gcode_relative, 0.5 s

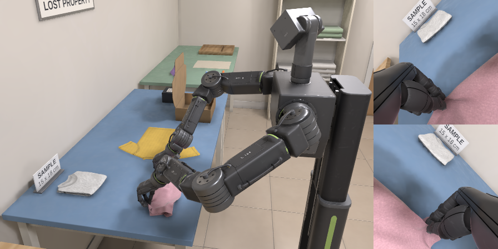R 573 -56 29, 1 0 -100, 100 -2 1, 0, tips 12 35 105, 18 41 105, 2 42 106, -10 38 102, -23 40 92. L 575 139 31, 1 0 -100, -100 2 -1, 0, tips 13 -33 106, 18 -44 106, 3 -41 106, -11 -39 102, -23 -40 92. Base. Camera 247 1091 821, 16 -89 -42, -98 -17 -1

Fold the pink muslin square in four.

T1 G91 G1 X7.2 Y-0.4 Z-11.7 A0.0 B0.2 C0.0 S0.0
T2 G91 G1 X7.7 Y-0.3 Z-11.8 A0.0 B0.4 C0.0 S0.0
